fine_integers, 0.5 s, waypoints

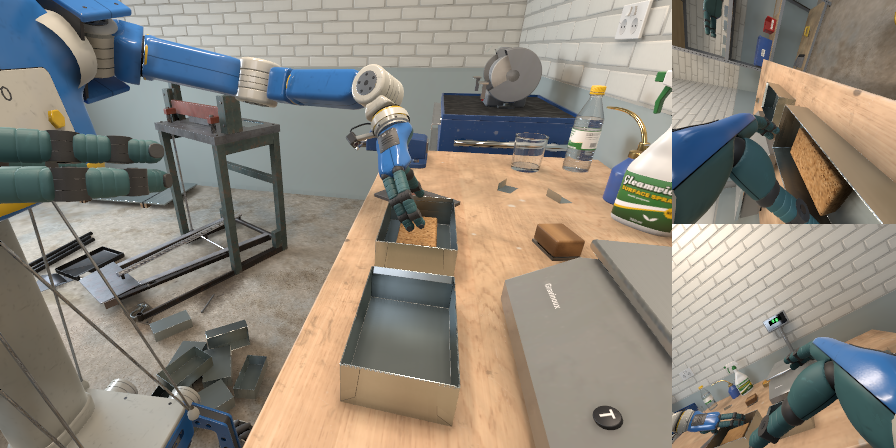R 473 -274 239, 48 85 -23, 87 -45 19, 96, tips 15 -12 123, 21 106 124, 4 106 125. L 721 70 69, 53 -10 -84, 14 99 -3, 96, tips 15 24 116, 21 -118 117, 4 -119 118. Camera 664 -490 309, -13 89 -44, 99 14 -1
47287,-27429,23855,-17253,-12424,-15297,9600,1500,-1198,12308,2123,10561,12426,403,10631,12534,72051,6950,6912,1676,25695,-888,9600,1502,2419,11623,2135,-11777,11687,448,-11903,11757

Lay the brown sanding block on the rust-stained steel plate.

47290,-27438,23842,-17249,-12433,-15304,9600,1500,-1198,12309,2123,10560,12426,403,10630,12534,72403,6855,2526,1677,25696,-884,9598,1511,1674,11918,2132,-11029,11992,448,-11433,11924
